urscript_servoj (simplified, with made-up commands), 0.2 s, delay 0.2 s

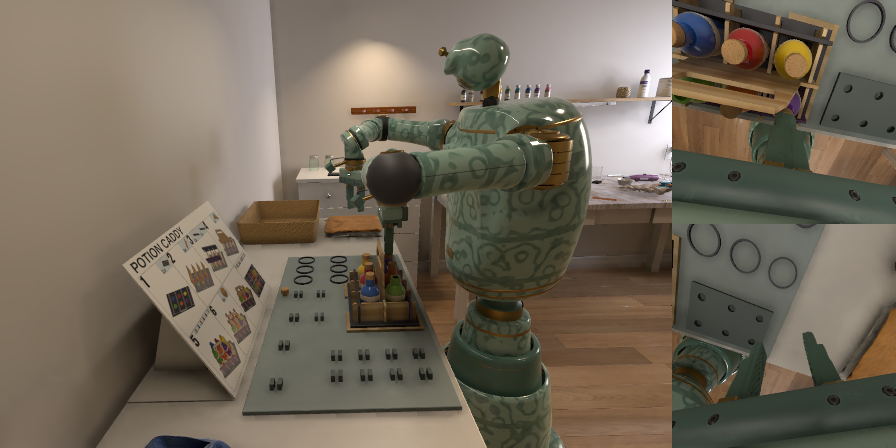R joints 106 53 -98 125 126 -104 69, 398 -211 183, -1 0 -100, 57 -82 -1, 42. L joints 97 25 -97 128 117 -102 134, 331 60 140, 0 0 -100, -1 -100 0, 0. Torso joints 306. Base. Camera 470 970 496, -1 -95 -30, -100 1 -3
right: servoj([1.8525, 0.9317, -1.7062, 2.1871, 2.1967, -1.8150, 1.2127])
right: rq_move(159)
left: servoj([1.7006, 0.4300, -1.6891, 2.2256, 2.0378, -1.7845, 2.3415])
left: rq_move(255)
set_torso([0.306])
set_base([0.000, 0.000, 0.0000])

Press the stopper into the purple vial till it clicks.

right: servoj([1.8521, 0.9306, -1.7059, 2.1831, 2.1978, -1.8155, 1.2101])
left: servoj([1.6692, 0.4270, -1.7047, 2.2128, 1.9954, -1.7754, 2.3315])
set_base([0.000, 0.000, -0.0003])
